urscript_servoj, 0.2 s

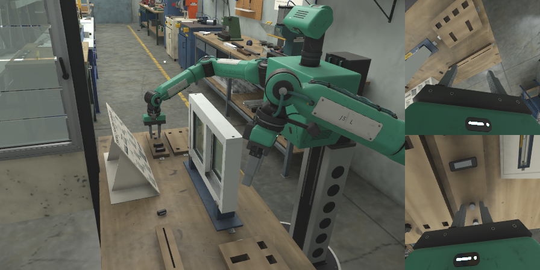R joints 79 65 -97 88 -94 72 -66, 588 -478 840, 0 0 -100, 100 1 0, 32. L joints 127 79 -102 110 97 -98 -10, 506 469 1185, 24 0 -97, 63 76 16, 72. Torso joints 644. Base. Camera 800 1012 1577, -27 -86 -44, -96 29 2
servoj([1.3744, 1.1270, -1.7013, 1.5287, -1.6481, 1.2589, -1.1571]) # right
rq_move(180) # right
servoj([2.2103, 1.3779, -1.7845, 1.9123, 1.6993, -1.7109, -0.1707]) # left
rq_move(88) # left
set_torso([0.644])
set_base([0.000, 0.000, 0.0000])

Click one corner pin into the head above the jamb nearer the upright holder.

servoj([1.3670, 1.1283, -1.7019, 1.5313, -1.6558, 1.2448, -1.1448]) # right
set_base([0.000, 0.000, -0.0004])
